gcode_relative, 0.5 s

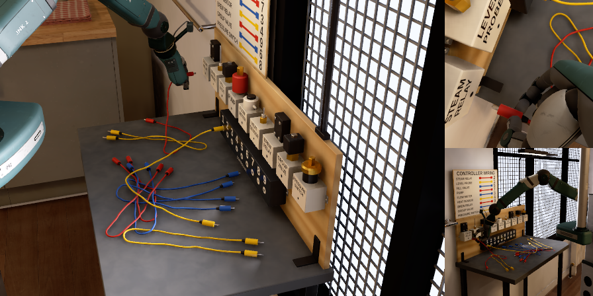R 383 642 156, 6 86 -51, 24 -51 -83, 1, tips 19 35 106, 19 56 108, 7 45 63. Base. Camera 722 -908 808, -12 86 -50, 99 14 0

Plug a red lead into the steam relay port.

G91 G1 X10.9 Y5.3 Z-3.7 A-0.4 B0.3 C-0.4 S0.0
M100 (thumb) -1.1 -9.3 6.1
M100 (index) -2.5 8.8 6.1
M100 (middle) 0.0 0.4 -1.5
